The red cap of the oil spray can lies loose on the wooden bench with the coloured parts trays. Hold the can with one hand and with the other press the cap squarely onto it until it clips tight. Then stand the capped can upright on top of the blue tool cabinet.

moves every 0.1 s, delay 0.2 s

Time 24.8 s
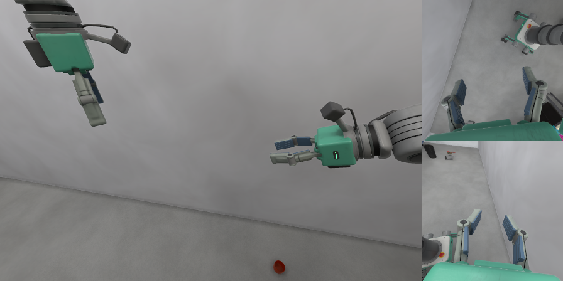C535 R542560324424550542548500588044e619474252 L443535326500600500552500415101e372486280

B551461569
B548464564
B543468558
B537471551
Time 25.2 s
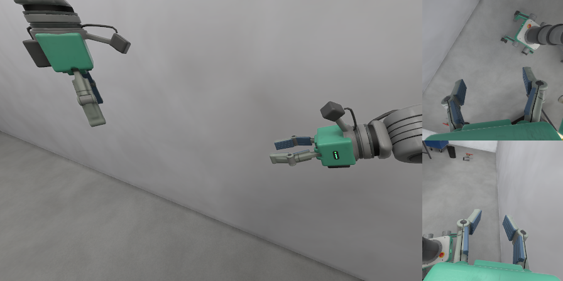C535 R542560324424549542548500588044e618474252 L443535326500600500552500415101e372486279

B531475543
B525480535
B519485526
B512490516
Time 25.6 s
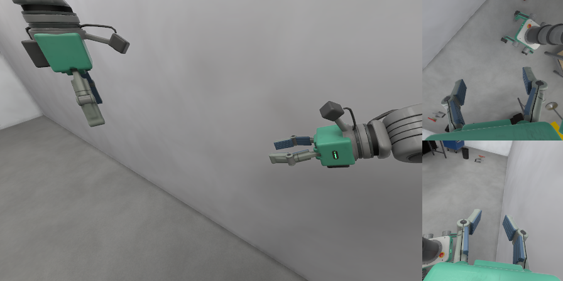C535 R542560324424550542548501588044e618474252 L443535326500600500552500415101e371486279

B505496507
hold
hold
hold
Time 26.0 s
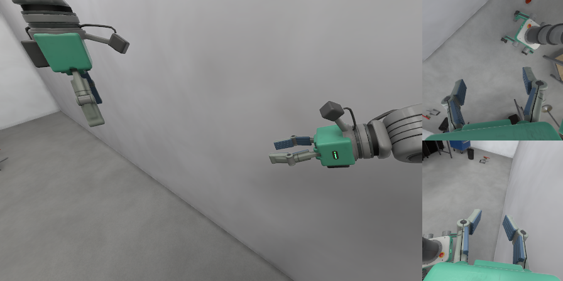C535 R541560324424550542548501588044e618474252 L443535326500600500552500415101e371486278

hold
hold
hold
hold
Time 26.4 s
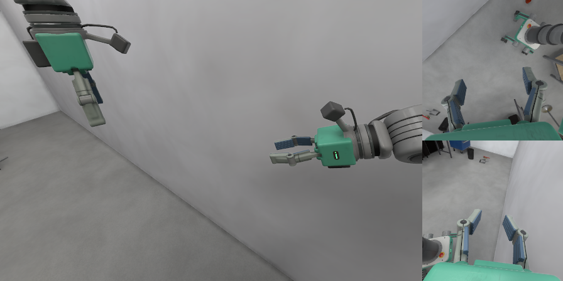C535 R542560324424550542548500588044e620474252 L443535326500600500552500414101e373486279

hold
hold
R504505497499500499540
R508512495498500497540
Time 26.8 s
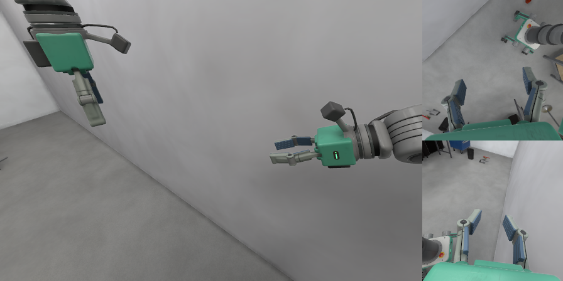C535 R542560324424550542548500588044e619474252 L443535326500600500552500414101e373486279

R515524491497500494540
R521534488496500491540
R526542485494500489540e498506512
R528546484494500488500e499509514
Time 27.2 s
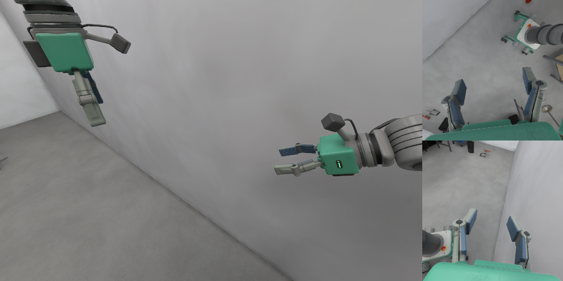C535 R548570321428557539548500588084e619475254 L443535326500600500552500414101e373486279

R528547483494500488500e500511516
R528547481493500488500e502514517
R527547480493500488500e506517517
R527546480494500488500e512522515
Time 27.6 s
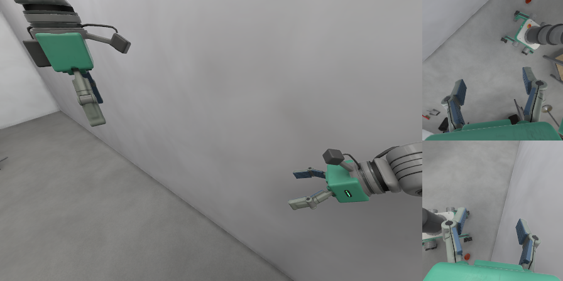C535 R558588315438570534548500588099e620478258 L443535326500600500552500415101e373486279

R526546479494500488500e522530511
R526546477493500488500e536542502
R525546476494500488500e546554494
R525545475494500489500e540554492
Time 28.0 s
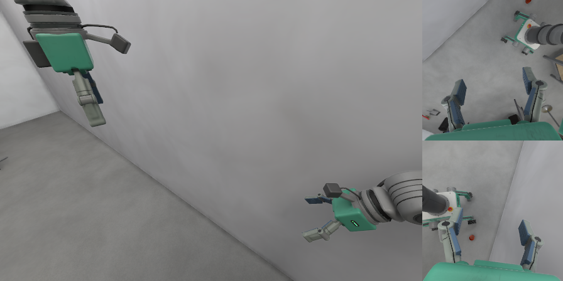C535 R570608307451583527548500588100e627488263 L443535326500600500552500414101e373486279

R525545475496501491500e530550493
R523545473496500492500e523543494
R522544472496500492500
R521544471496500492500
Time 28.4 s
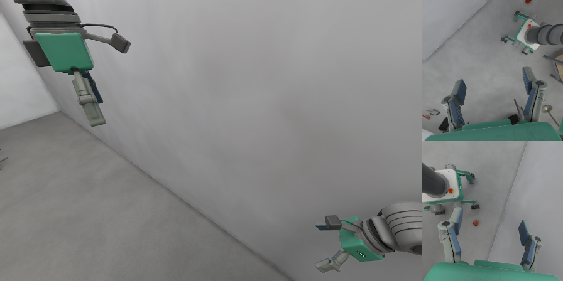C535 R580628297464591520548500588100e644511259 L443535326500600500552500414101e372486279

R520543470496500492500
R520543470496500492500
R519542469496500493500
R519543468496500493500
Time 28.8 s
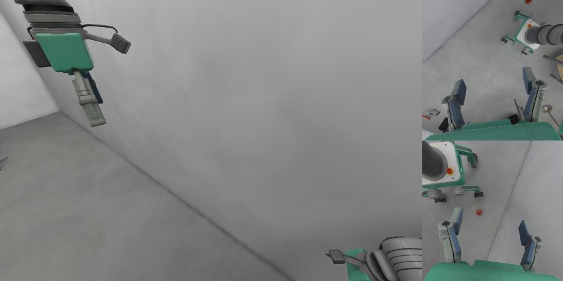C535 R589648285475596514548500588100e651528256 L443535326500600500552500414101e372486279

R518543469497500493500
R517544470497500493500
R516545472497501493500
R514546474496501493500
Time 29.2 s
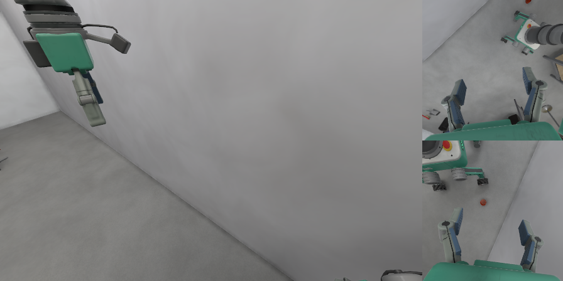C535 R597667272484598508548500588100e654544253 L443535326500600500552500414101e372486279

R513548475496500493500
R511549477497500493500
R509550480498500495500
R507551482
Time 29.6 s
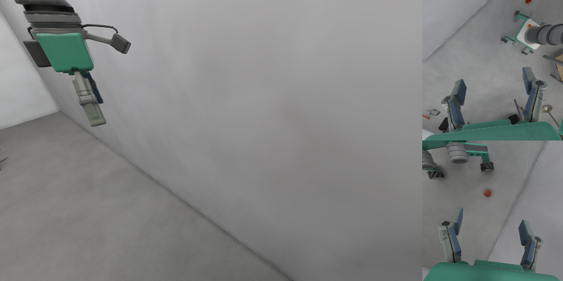C535 R603688261494600503548500588100e651560254 L443535326500600500552500414101e372486279

R504552485500500499500
R502552488500500499500
R500550492499500498500
R499544494e477537495
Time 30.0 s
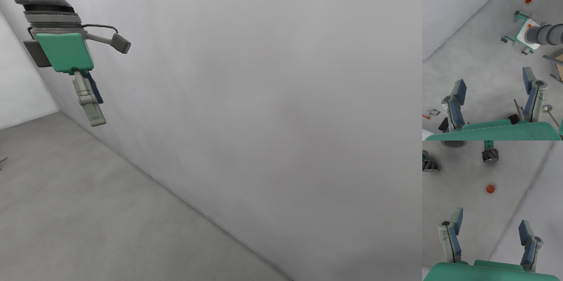C535 R606715253498600501548500588100e642583254 L443535326500600500552500414101e372486280

R499531496e484527492
R500519496
R500507499
hold
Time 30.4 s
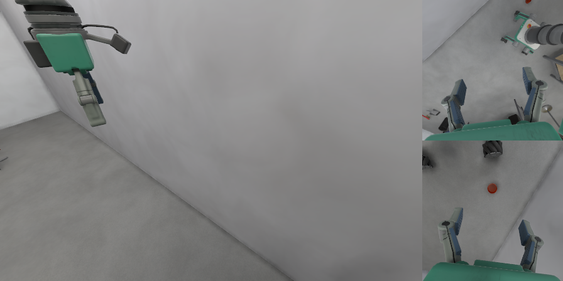C535 R606729251500600500549500587100e635594252 L443535326500600500552500414101e372486280

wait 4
R500499500
hold
R500499500
hold
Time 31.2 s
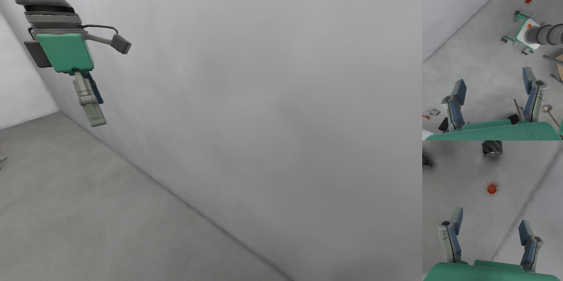C535 R606730251500600500548500587100e634596252 L443535326500600500552500414101e372486280

hold
R499499500 L500500499
R499502500e499504502 L500502499e501504501
R500506500e500508501 L499506499e501508501
R500510499e500512501 L499510499e501512501
R500513499e500515501 L500514499e501516501
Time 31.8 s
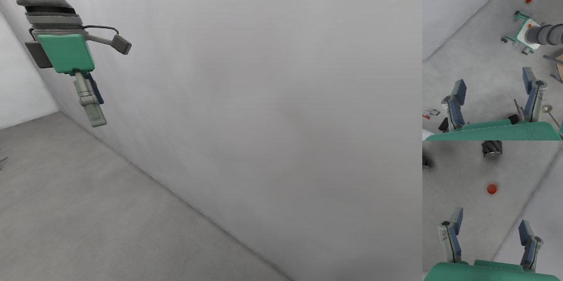C535 R606730252500600500548500588100e634596252 L444535326500600500552500414101e373485280

R500518500e500519501 L500518498e501520501
R500521500e499522501 L499521498e501522501
R500524499e497525501 L499523499e500522501
R500525499e496526500 L499525499e500522502
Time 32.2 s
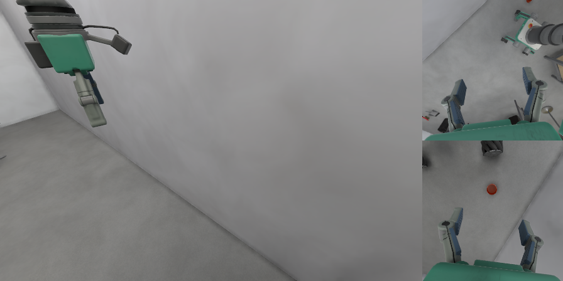C535 R606730252500600500548500587100e634596252 L443535326500600500552500414101e372486280

R500523499e497523500 L500523499e501522502
R499519500e499521501 L500520499e501521502
R499518500e500520501 L500518499e501520501
R500519500e499521501 L499519499e501521501
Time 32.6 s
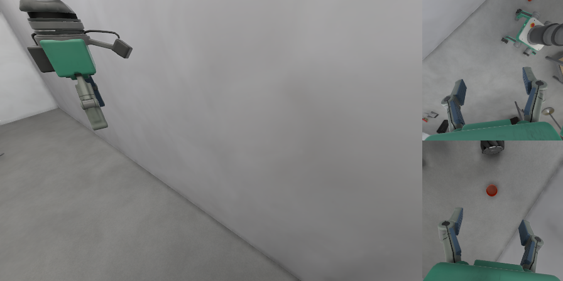C535 R606732252500600500548500587100e633596252 L444537326500600500552500414101e372485280

R500519499e500521501 L499519499e501521501
R500520499e500521501 L499520499e501521501
R500520499e499522501 L500520498e501521501
R500519499e499521501 L500519498e501521501
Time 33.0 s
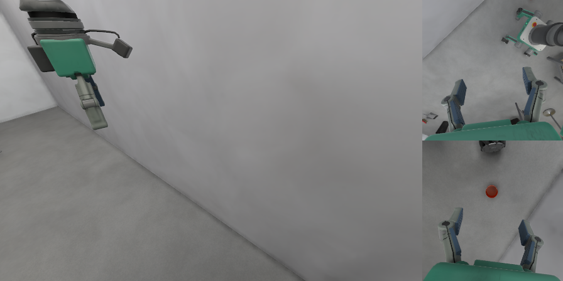C535 R606732252500600500548500587100e633596252 L443536326500600500552500414101e372485280

R499518500e500520501 L500519499e501521501
R500520500e499521500 L499520499e501521501
R500520500e499522500 L499520499e501521501
R500519499e500521501 L499518499e501521501
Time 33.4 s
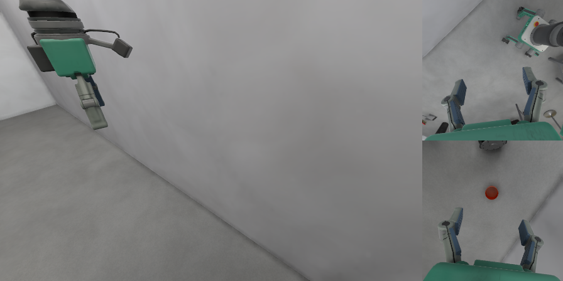C535 R606732252500600500548500587100e633596252 L444536326500600500552500414101e372485280

R500520500e500521501 L500519499e501521501
R500519500e500521501 L500520499e501521501
R499520500e499522501 L500521499e501522502
R500521500e499522501 L499521499e501522502
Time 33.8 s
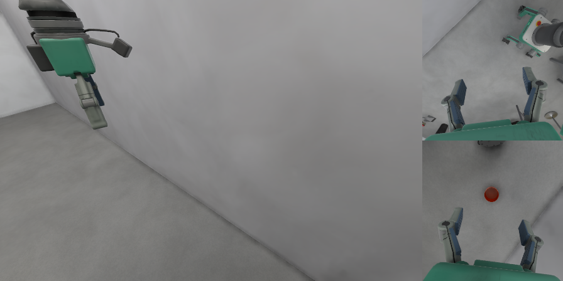C535 R606732252500600500548500587100e633596252 L444536326500600500552500414101e372485280

R500521499e499523500 L499521499e501522501
R500520499e499522500 L500520499e501521501
R500518500e500520501 L500518499e501520501
R500518500e500520501 L500518499e501520501
